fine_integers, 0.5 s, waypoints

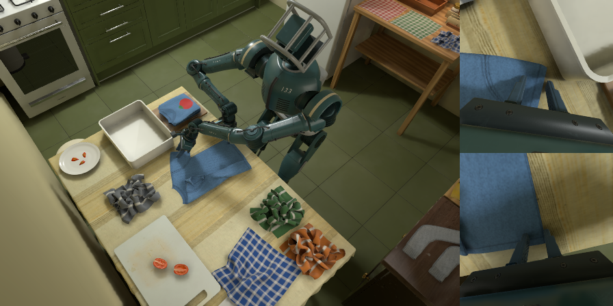R 295 -125 776, 11 4 -99, -7 -100 -5, 30. L 541 -208 777, 45 -21 -87, -53 -84 -7, 39. Base. Camera 952 732 2180, -36 -45 -82, -79 61 1
29534,-12500,77578,-30866,1051,-1662,3005,54130,-20819,77698,28403,-8483,7874,3900,0,0,0

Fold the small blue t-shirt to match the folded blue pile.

29544,-12825,77062,-30849,1040,-1595,3006,54078,-20784,77308,28498,-8540,7789,3958,-14,-7,-1
